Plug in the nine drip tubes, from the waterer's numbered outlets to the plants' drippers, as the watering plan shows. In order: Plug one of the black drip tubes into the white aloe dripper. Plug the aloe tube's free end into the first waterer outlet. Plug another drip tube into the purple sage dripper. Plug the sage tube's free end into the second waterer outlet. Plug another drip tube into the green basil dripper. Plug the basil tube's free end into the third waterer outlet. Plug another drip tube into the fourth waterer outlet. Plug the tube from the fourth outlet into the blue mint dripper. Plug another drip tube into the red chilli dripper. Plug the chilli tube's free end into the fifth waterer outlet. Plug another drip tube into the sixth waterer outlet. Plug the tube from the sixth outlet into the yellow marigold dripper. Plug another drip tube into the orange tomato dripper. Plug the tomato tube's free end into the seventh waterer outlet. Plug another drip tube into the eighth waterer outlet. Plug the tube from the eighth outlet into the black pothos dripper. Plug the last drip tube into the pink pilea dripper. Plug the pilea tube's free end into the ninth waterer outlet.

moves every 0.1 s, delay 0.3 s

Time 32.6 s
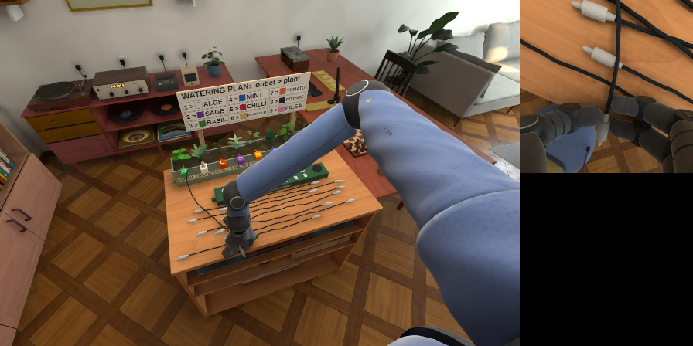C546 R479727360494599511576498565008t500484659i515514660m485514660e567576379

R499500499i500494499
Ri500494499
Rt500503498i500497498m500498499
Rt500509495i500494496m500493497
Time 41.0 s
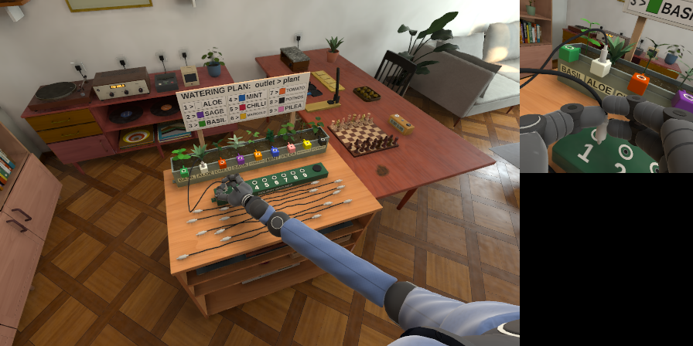C546 R460701427439525575573482565000t500487658i515504659m485511660e600675293

hold
hold
hold
hold
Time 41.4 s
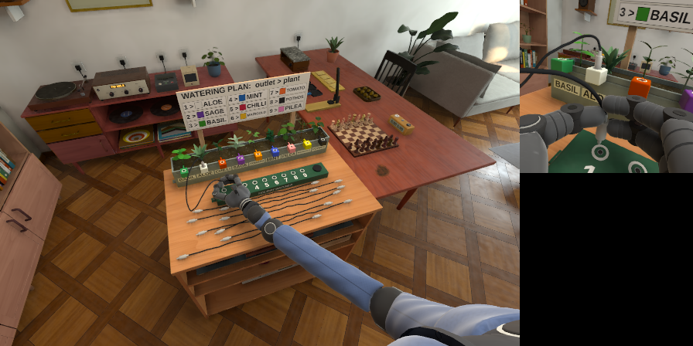C546 R458704431438511578577489563000t500487658i515504659m485511660e591679291

R500500499
R502502500
R502503500
R501504499
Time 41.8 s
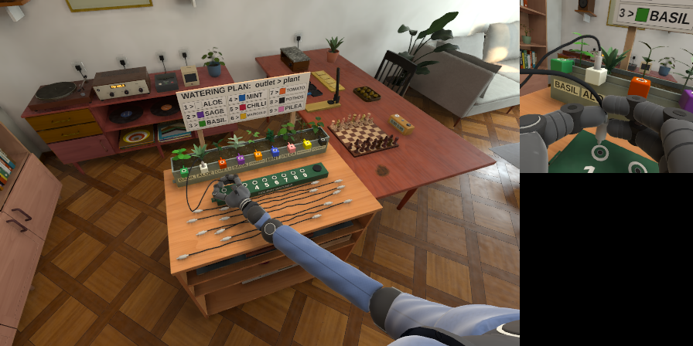C546 R457704431438511578577489563000t500487658i515504659m485511660e591679291

R500504499
R500503499
R499502499
R499503499
